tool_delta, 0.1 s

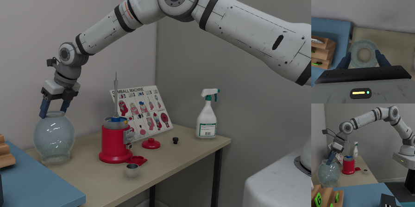R -343 199 811, -41 88 23, 48 0 88, 72. Camera 372, 1 19 98, 100 -3 0

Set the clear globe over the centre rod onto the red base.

R512502472500500500491
